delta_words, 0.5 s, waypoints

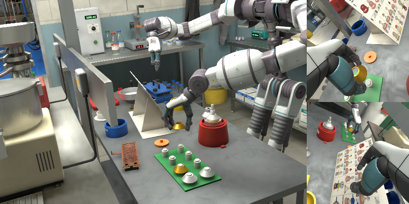R -15 414 1769, 0 100 0, -11 0 -99, 26, tips 22 26 153, 22 90 155, 9 54 92. L 62 580 1282, -1 100 -1, 88 0 -48, 54, tips 22 -19 153, 34 -93 155, 9 -94 154. Base. Camera 716, -3 34 94, 100 9 0

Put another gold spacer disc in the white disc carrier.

R right 0 tipaway 0 open 1t500500500i500500500m500500500 L right 151 up 101 away 85 cw 12 close 15t500497500i500502500m500501500 B500500500
